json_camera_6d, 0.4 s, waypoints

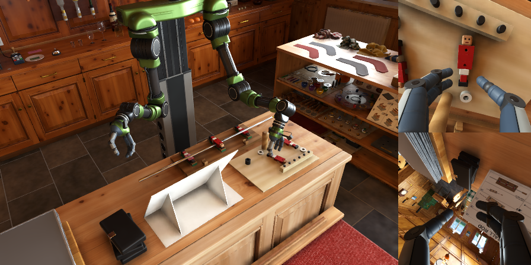R -326 88 1326, 20 91 -35, 64 15 76, 41, tips 0 -30 145, 12 29 147, -12 29 147. L 394 95 1620, 6 82 58, -67 46 -58, 43, tips 0 31 146, 12 -30 147, -12 -29 147. Base. Camera 1967, -6 -81 -58
{"right": {"position": [-0.326, 0.088, 1.326], "rotation": [-0.743, 0.379, 0.552, 0.638, 0.150, 0.756], "gripper": 0.041, "thumb": [0.000, -0.030, 0.145], "index": [0.012, 0.029, 0.147], "middle": [-0.012, 0.029, 0.147]}, "left": {"position": [0.394, 0.095, 1.620], "rotation": [0.741, 0.350, -0.573, -0.669, 0.461, -0.583], "gripper": 0.043, "thumb": [0.000, 0.031, 0.146], "index": [0.012, -0.030, 0.147], "middle": [-0.012, -0.029, 0.147]}, "base": [0.000, 0.000, 0.000]}

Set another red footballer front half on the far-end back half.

{"right": {"position": [-0.325, 0.087, 1.326], "rotation": [-0.743, 0.379, 0.552, 0.637, 0.150, 0.756], "gripper": 0.041, "thumb": [0.000, -0.030, 0.146], "index": [0.012, 0.028, 0.147], "middle": [-0.012, 0.028, 0.147]}, "left": {"position": [0.398, 0.120, 1.637], "rotation": [0.743, 0.350, -0.571, -0.667, 0.460, -0.586], "gripper": 0.043, "thumb": [0.000, 0.031, 0.146], "index": [0.012, -0.030, 0.147], "middle": [-0.012, -0.030, 0.146]}, "base": [0.000, 0.000, 0.000]}
